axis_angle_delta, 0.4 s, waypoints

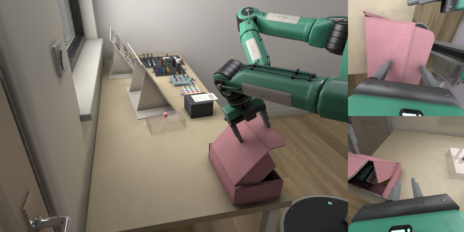R 548 -181 120, 73 28 -62, 41 -91 8, 30. L 554 -2 178, -43 0 -90, -90 0 43, 83. Base. Camera 935 637 625, -18 -86 -48, -98 22 -3

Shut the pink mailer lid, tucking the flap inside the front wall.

right position: 6.7 0.3 -0.9; rotation: -0.23 0.22 0.95 18.2; gripper: 4.0
left position: 0.1 0.1 -0.1
base: 0.0 0.0 0.0
